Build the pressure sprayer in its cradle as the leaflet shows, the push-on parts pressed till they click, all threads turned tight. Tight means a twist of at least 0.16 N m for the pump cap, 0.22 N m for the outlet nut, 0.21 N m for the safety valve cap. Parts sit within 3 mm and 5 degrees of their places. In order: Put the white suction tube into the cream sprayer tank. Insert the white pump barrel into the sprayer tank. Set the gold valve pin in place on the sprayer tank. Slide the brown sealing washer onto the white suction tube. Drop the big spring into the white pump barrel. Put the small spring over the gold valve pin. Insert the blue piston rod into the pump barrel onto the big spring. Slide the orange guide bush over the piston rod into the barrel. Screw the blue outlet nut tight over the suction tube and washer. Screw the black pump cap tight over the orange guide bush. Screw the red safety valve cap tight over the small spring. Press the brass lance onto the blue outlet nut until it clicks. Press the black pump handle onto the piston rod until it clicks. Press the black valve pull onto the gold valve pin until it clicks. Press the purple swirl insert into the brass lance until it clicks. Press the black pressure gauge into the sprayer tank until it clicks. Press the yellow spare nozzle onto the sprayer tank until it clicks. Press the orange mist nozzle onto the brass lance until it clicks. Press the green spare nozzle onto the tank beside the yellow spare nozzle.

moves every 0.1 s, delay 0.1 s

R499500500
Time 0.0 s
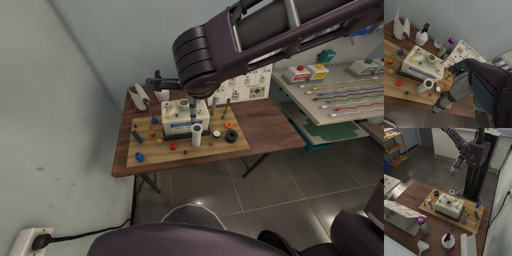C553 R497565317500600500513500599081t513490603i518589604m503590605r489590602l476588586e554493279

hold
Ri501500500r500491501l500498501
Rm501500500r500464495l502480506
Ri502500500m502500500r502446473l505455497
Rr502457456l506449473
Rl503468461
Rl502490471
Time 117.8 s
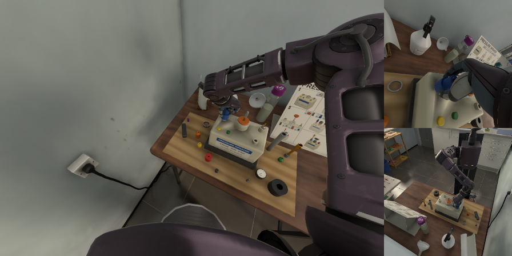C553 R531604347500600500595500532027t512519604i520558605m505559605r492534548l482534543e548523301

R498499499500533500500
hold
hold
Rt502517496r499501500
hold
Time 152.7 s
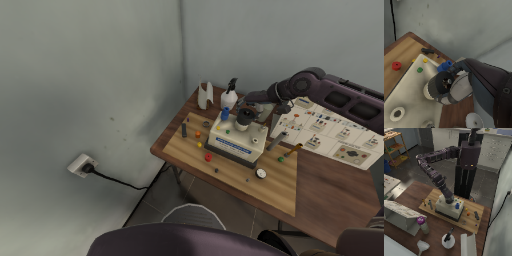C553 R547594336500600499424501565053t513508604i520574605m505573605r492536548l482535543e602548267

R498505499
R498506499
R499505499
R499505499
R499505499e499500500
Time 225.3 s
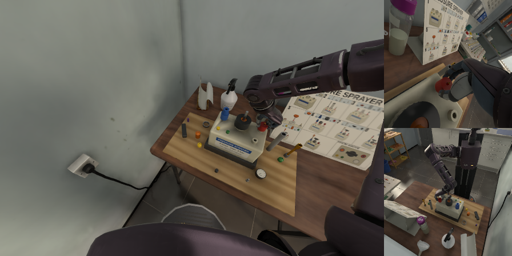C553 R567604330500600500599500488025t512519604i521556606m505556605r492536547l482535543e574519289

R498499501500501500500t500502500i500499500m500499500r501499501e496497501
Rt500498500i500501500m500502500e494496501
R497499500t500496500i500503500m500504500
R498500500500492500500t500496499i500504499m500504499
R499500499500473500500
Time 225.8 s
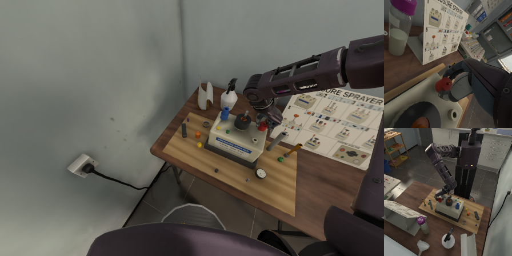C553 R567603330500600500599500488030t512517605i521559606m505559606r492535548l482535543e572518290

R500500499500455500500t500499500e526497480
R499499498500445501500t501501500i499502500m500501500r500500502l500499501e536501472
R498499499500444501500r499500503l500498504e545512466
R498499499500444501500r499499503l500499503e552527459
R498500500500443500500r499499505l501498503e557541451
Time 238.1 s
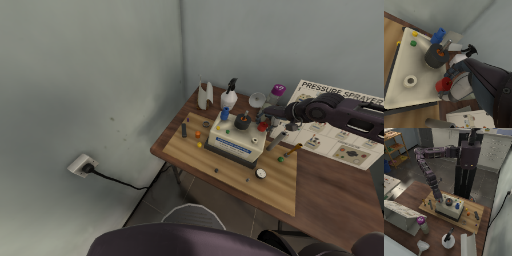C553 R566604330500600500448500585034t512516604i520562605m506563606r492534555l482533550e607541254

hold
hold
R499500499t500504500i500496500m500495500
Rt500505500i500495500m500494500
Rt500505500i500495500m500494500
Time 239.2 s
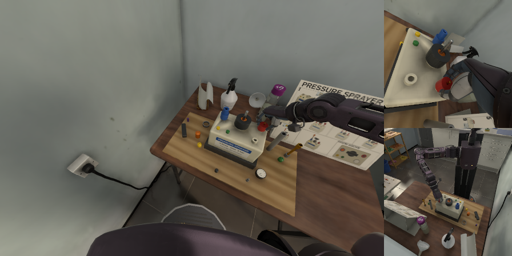C553 R566604330500600499458501591023t511521604i521557605m506558605r492534553l482533548e608544253

R499500500501536500500t508538481r500500498e500511503
R499501500501529500500r500500498l500500498
R499501500500525500500
R499502500500524500500t509539480m496479490r500500498l500500498
R499502500500524500500
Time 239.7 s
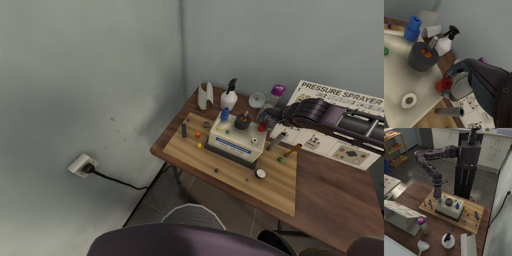C553 R566605330500600500509500600023t511521604i521557605m507557605r492534550l482533545e607547256

R499502500500523500500e493497516
R500501500500517500500m504482492r500501498l500501499
R500501500499512500500
R500501500499509500500t502538480i497479492l500501499
R499501500499508499500
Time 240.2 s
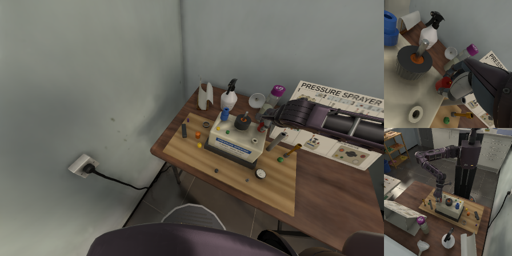C553 R567605330500600501536500593022t516522604i520557605m502555605r492534548l482535544e606547261

R499501500500508499500t501539480r499501499
R499501500500508500500
R500502500500508500500e496497507
R500502500499508500500
R500501500499508500500e496493507
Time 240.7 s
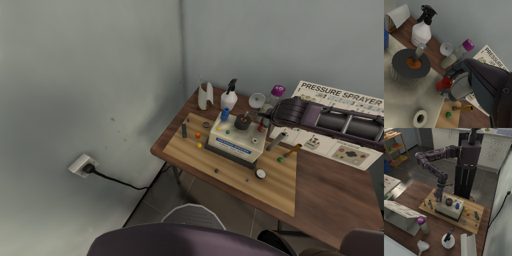C553 R566605330500600501548499588023t512522604i520557605m503557605r491535547l482535543e604546264

R500501500499508500500t505538481m501480490r500501500
R500501499500508500500e496494506
R500502499500510500500e495492508
R500502499499515500500e491487514
R500502499499519500500e486480519
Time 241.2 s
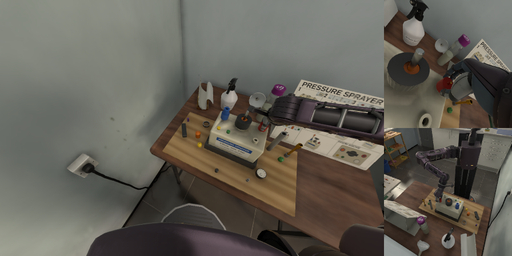C553 R566604330500600501559499581023t509522604i520557605m503558606r491536547l482535543e602542267

R500501500499516500500e485478517
R500501499499512500500t510537481m501477489
R500501499499509500500e491488509
R500501498499509500500t513538481e491489509
R499501499500509500500t513538481m497479490e491489509
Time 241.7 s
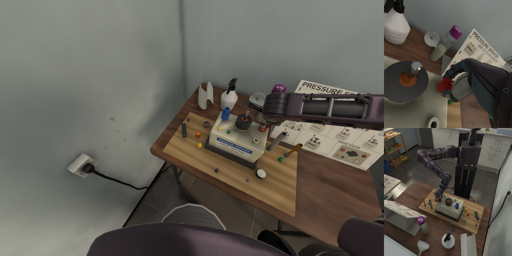C553 R567605330500600500576500565023t506522603i520556605m507558605r491536547l482535543e597535274

R498501499500510500500e490489509
R499501499500515500500t514539480e484484513
R499500499500499500500e501501499
Rt516539480m500478490e507507494
hold
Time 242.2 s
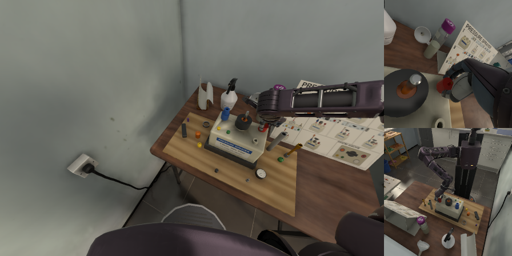C553 R567605330501600501584499554023t506521603i519556605m504558605r491536547l482535543e592530278

hold
hold
R499500499500505500500t508539480e497497503
R499500499500509500500e492491507
R499500499500511500500e489488509
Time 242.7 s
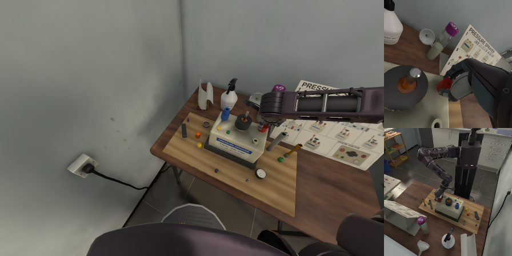C553 R567605330501600501582499558023t513521604i519556605m503557605r491536547l482535543e594531276

R499500499500511500500e488489509
R500499499500511500500e489491508
R500499499500511500500
R500499498500509500500e492494506
R500499498500507500500
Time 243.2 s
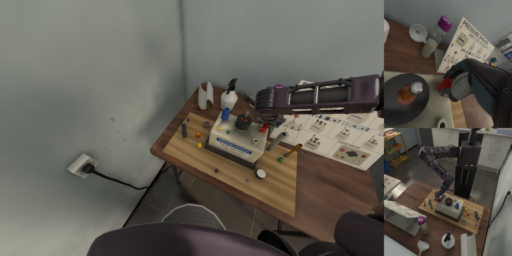C553 R567605330501600501591499542023t510521604i519555605m504558605r491536547l482535543e588526281

R500499498500505500500
R500499498500505500500
R499499498500505500500e495497503
R499499498500505500500e495496503
R499499499500499500500e502501499
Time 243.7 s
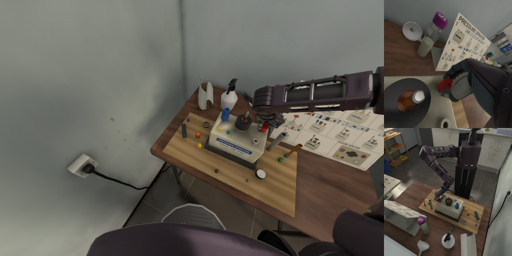C553 R566605330500600501593499536023t509521604i519554605m504558605r491536547l482535543e586525282

hold
hold
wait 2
R500499499t509530488i498487495m501484493
Rt503509498i499496499m501495499
Rt500499500i500501500m499501500e497496501
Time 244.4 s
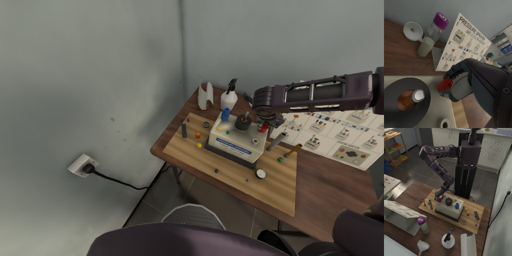C553 R567605331500600501593499538023t510521604i519554605m505558605r491536547l482535543e587526282

Rt500497500i500503500m499503500
Rt501495500i500506500m499505500e494493502
R499498499t503491499i500513500m500511499r500500503l500499503
R499491500500493500500t503493500i501510501m501506500r500499503e500489494
R498484500500485500500t502497501i501505501r500498506l500498505
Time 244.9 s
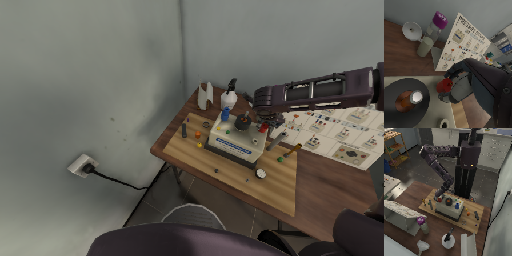C553 R567604330500600501592499539043t511511604i519566605m504568605r491536549l482534545e585523282

R498479499500479500500
R501479497500479500500i500499500r500500503l500500502
R513483495500479500500t501501500r500500502l501500501e526501467
R525490491500480500500l501500501e535513458
R534500487500480500500e542529450
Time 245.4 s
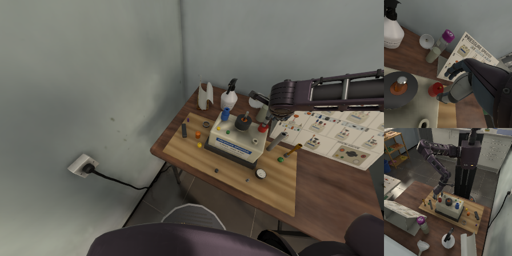C553 R571596329500600501573500568043t513511605i520566606m505567606r491534554l482533549e596521268

R537508486500480500500r500500501l500500501e540540447
R538513486500480500500e534545446
R538514486500480499500e526546447
R538513486500480499500e518541450
R538514486500480499500e512535453
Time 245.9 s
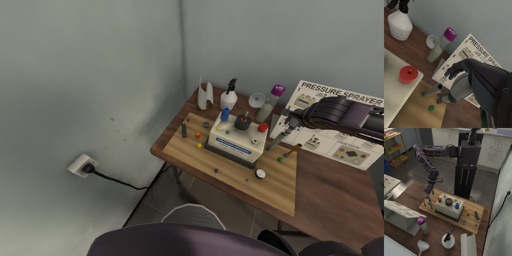C553 R589601323500600500547500588043t513512605i520566606m505567606r491534555l482533550e610541244

R538514486500480500500e508529458
R537515487500480500500e503523465
R533518488500481499500
R526520491500483499500
R515514495500489499500
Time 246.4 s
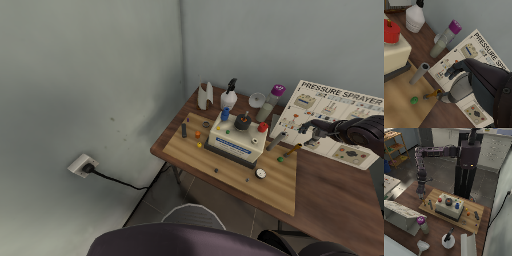C553 R606609317500600500518500598043t513512605i520566606m505567606r491534555l482533550e611550229

hold
hold
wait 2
R499500500
R498500500
hold
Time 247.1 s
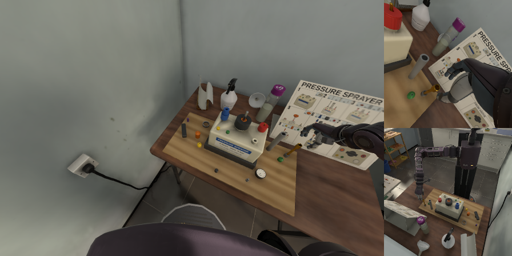C553 R608611317500600500514500599043t513512605i520566606m505567606r491534555l482533550e611551228

hold
hold
R498511501500499500500t500504500i500496500m501496500e500506503
R498523502t500511499i500495499m500495499e500506507
R499530501t500504500i500497500m500497500e500505510
R499526501500499500500t501513497i499492499m500493498r500500499l501500499e500502510
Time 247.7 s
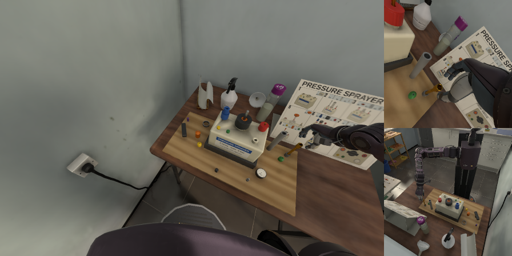C553 R607614317500600500513500599033t513518604i520562605m505563605r491534555l482533550e612550231

R499517500t500497500i500501500m501500500r500499500l501500500e500502506
Ri500502500m500501500
Rm500503501r500500501l500500501
hold
hold
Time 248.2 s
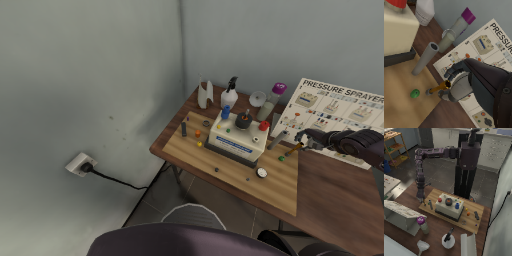C553 R607620317500600500512500599034t513516604i520563605m505563605r492534556l482533550e612550232

R499500499500501500500t500505500i500495500m500495500
hold
R499499499t500505500i500495500m500495500
R499499499t500504500i500495500m500495500
Rt500504500i500495500m500495500
Ri500495500m500495500
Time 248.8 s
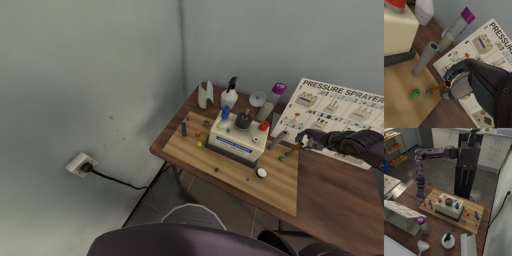C553 R607620317500600500513500599023t513521604i520557605m505557605r492534556l482533550e612550231

Rt500504500i500495500m500495500
Rt500504500i500495500m500495500
Rt500499500i500495500m500495500
R499498500t500504499i500498499m500498499
R499490500t501512496i499496498m500496497r500500498l500500498
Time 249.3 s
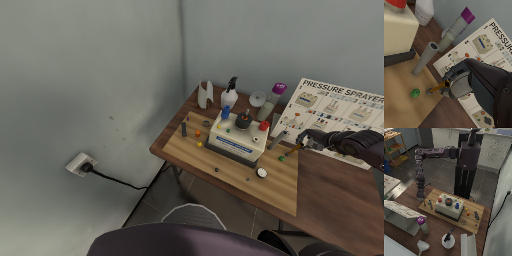C553 R607619317500600500513500599014t513523605i520550606m505550606r492534556l482533550e612550231

R499480500t502519494i499495498m499494497
R499470500t502519493i499493497m499493496r500500497l501500498
R499463500t501517494i499491497m499492496l501500498
R499453500t501516495m500491496r500500498
R499444500i498490497r500500498l500500498
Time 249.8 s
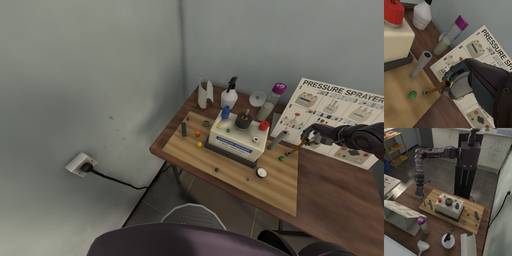C553 R607610317500600500513500599011t513527604i521551605m504550605r492534553l482533548e611551228

R499440500r500500498l500500498
R497439501
R491441504r500500498l500501498
R482445507499500500500
R469453512
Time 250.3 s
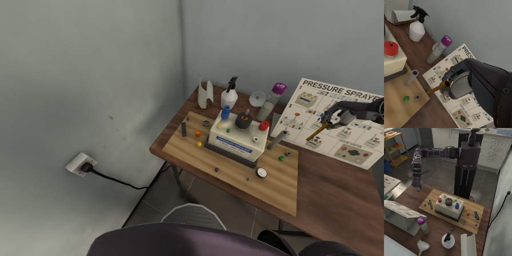C553 R606579317500600500513500599011t513526604i520549605m505550605r492534550l482534545e611546230

R458461516t502517494i498492497r500501498l500501498
R450471519
R447479521
R445485522
R444488522r500501499
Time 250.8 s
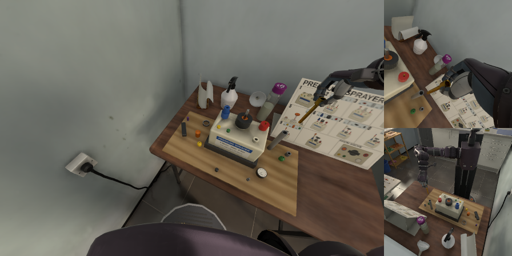C553 R585564326500600500513500599011t513526604i520550605m505550605r492534548l482535543e609535245

R443489522e483472538
R443489521e478465535
R443488521e473463535
R444488520e469466535
R444489521e466472536
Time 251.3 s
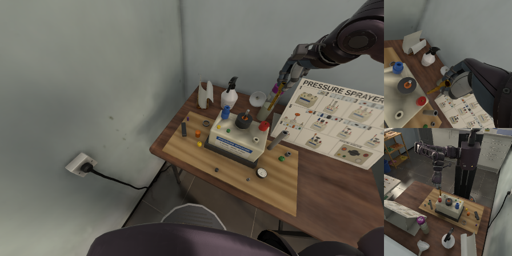C553 R561559335500600499513501599011t513526604i520550605m505550605r492535547l482535543e600522259

R444493521e465478535
R446503520e465487536
R451515518e468495533
R466526513e479504525
R481530506e490509516
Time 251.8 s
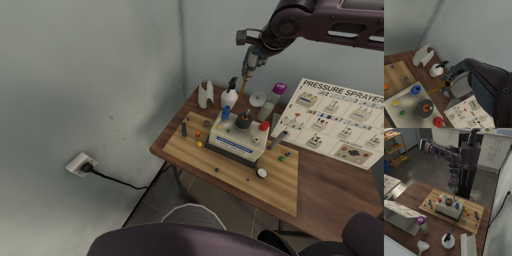C553 R535558345500600499513501599011t513526604i520550605m505550605r492535547l482535543e584513277

R494521501
R498509499
Ri498491496r499501500
hold
hold
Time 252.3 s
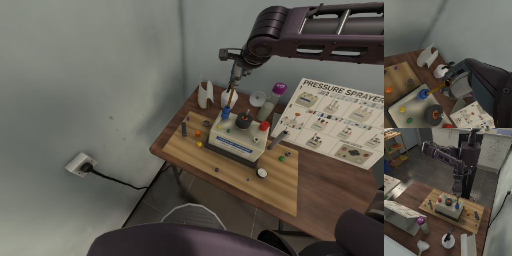C553 R531567347500600500513500599011t513526604i520550605m505550605r492536547l482535543e581515281

hold
hold
R500498498
hold
hold
hold
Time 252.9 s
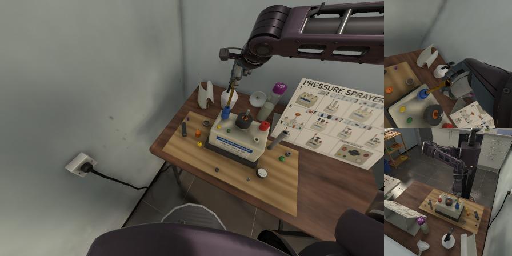C553 R531566347500600500513500599011t513526604i520550605m505550605r491536547l482535543e581515281

hold
R498502500501500499500
R497504500501500498500
R497505499
R498505499
R499505499
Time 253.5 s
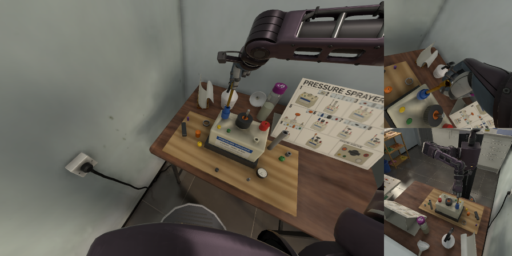C553 R531568347502600500513499599011t513526604i520550605m505550605r491536547l482535543e581515282

R499505499
R499505499
R499505499
R499505499
R499505500
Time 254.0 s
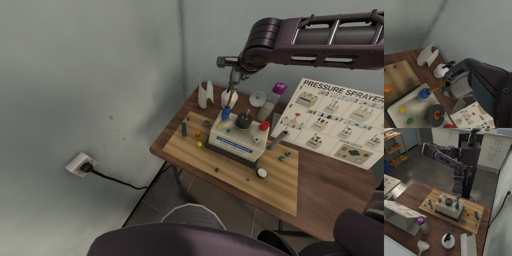C553 R531571347502600500513499599011t513526604i520550605m505550605r491536547l482535543e581517282

R499505500
R499505499
hold
hold
hold
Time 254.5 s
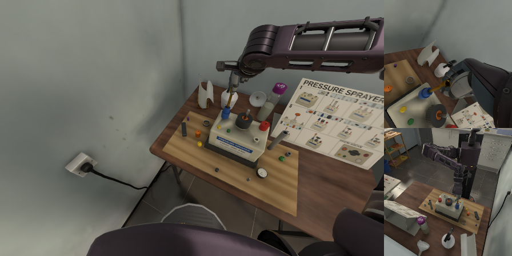C553 R531573347501600500513499599011t513526604i520550605m505550605r491536547l482535543e581518283

Rt502516495m500493497
Rt501508498i499496499m500496499
Rt500499500i500501500m500501500
Rt500498500i500502500m500502500
R499498500t500496500i500504500m500504500
R498488500
R498479500i500503500m500504500
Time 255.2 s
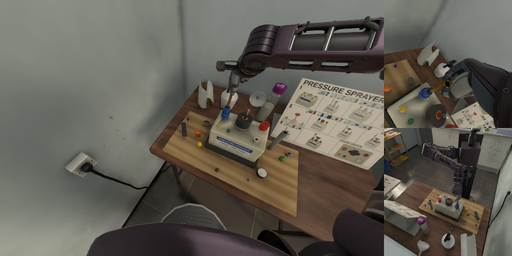C553 R531572347502600500513500599018t513523604i520553605m505553605r491536547l482535543e581517283

R498481499t500500499i500502500r500500503l500499501
R499491499t500501500i500502500r500499504l500498504
Rr500498506l500499503
Rt500500501r500499503l501499505
Rr500500503
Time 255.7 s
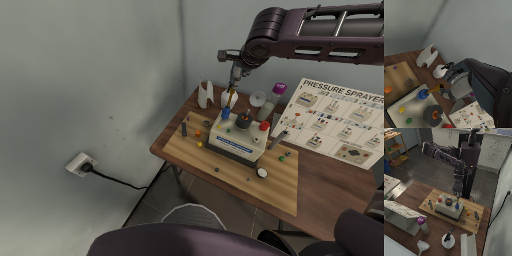C553 R531567347502600500513499599021t513522604i520556605m505556605r491534552l481533546e581515282

Rt500505500i500496500m500495500r500499503l501500504
R499499500500500501500l500500502
Rt500506500i500495500m500495500
R500499500500500501500t500505500i500495500m500494500
Rt500504500i500495500m500495500
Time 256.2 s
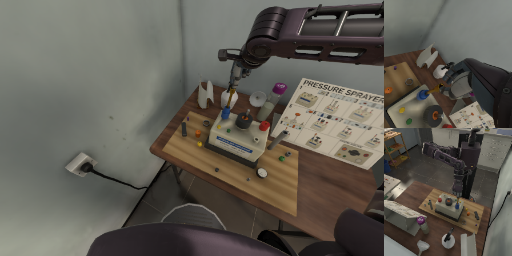C553 R531567347500600500513500599011t513528605i520552605m505551606r491533555l482533550e581516282

R499500499t500505500i500495500m500494500
Rt500505500i500495500m500494500
Rt500505500i500495500
R499501499t500502499i500498499m500498499
R499505499t500506498i499496499m500496498r500500499l501500499
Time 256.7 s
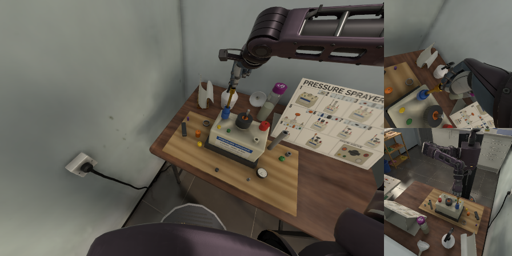C553 R531567347500600500513500599000t513534605i520545606m505543606r491533555l482533550e581516281

R499508499t501511496i499495498m499494497r500500498l501500498e501501500
R499509499t501515494i498493497m499492496r500500497e500501501
R498509499t500506498i499497499m500497499l501500498
R498511499t500503500i500499500m501500501r500500498l501500498
R499511500t500505498i500498499m500501501r500500498l500500498
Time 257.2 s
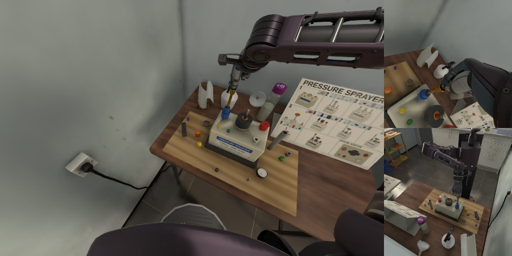C553 R531569347500600501513499599000t513537604i520543605m505538603r491533553l482533548e581516282

Rt499506498r500501498l500501499
R499510499t499506497i499498499m500500501
hold
hold
R499503499500500500500t499505498m500501502
R498497500500499500500t499498500i500504501m501507504r500500501l500500501
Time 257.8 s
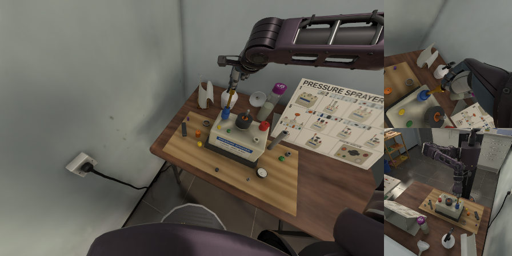C553 R531570348500600501513498599000t514538603i520542605m505538602r491534551l482534546e581517282

R493492500500494500500t499485501i501514501m501519504r500500502
R486491501500489500500t499477501i501521500m501524502l500500501
R479499501501484500500t499478501i500519500m500521501r500500502l500500501
R475511501500480500500l500500501
R474519501500479500500r500500502l500500501e495510510
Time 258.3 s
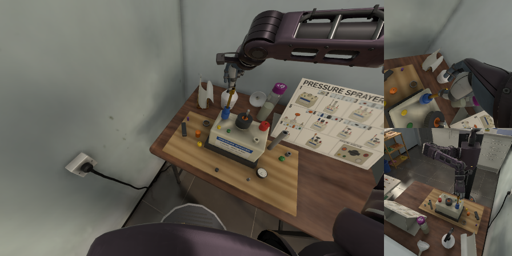C553 R525568348500600502497498600034t513516605i520563605m506563605r492534553l482534548e581517283

R475522501500479500500t500498500i500501500l500500501
R475522501500479500500r500500502l500500501
R476523501500479500500
R476523501500479500500
R476524501500479500500
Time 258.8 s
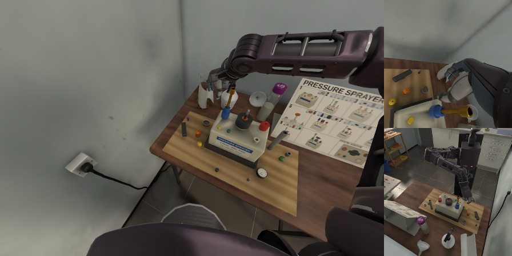C553 R513580349500600501459499591040t513513605i520566605m505565606r492534555l482534549e577525289

R476524501500479500500l501500501
R476524501500479500500
R476524501500479500500
R477523501500479500500l500499500e486518513
R477523501500479500500
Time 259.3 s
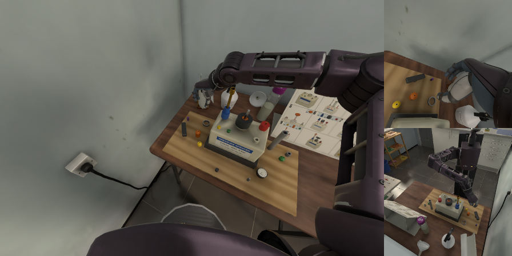C553 R503591350500600501433500574040t513513605i520566605m505565606r492534556l482534550e573532295

R476524501500478500500
R477524501501479500500
R478525501501479500500
R479526500500479500500
R480527500500478500500
